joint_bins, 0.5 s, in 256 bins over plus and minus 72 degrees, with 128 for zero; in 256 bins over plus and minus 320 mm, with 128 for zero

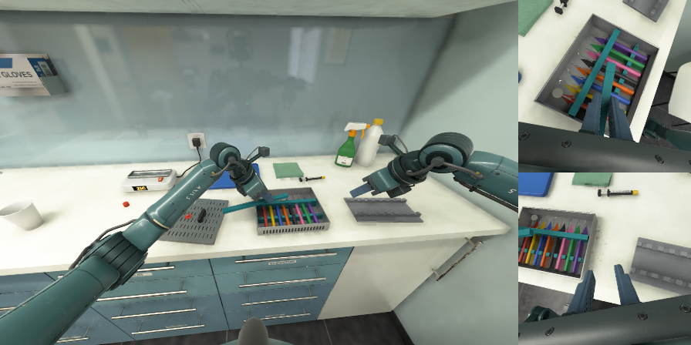R joints 67 73 -58 114 -100 70 14, 497 -303 147, 49 23 -84, 43 -90 1, 30. L joints 56 11 -46 86 -119 84 -18, 532 -44 98, 18 -55 -81, -95 -32 1, 13. Torso joints 421. Base. Head -1 34. Camera 118 -2 468, 83 -2 -55, -3 -100 0

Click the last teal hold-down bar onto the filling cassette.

128 128 128 128 128 128 128 69 137 102 120 93 134 121 103 0 128 128 128 128 128 128
